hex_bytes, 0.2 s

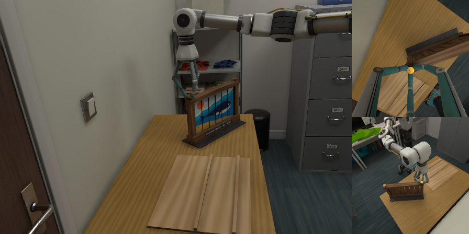R 26 373 1108, 0 100 0, 99 0 -16, 16, tips 0 -14 199, 13 7 199, -12 7 199. Base. Camera 595, -3 38 92, 100 8 0

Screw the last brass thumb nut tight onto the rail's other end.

8098087F57F5806D52FED800800800800800800800800800800800800
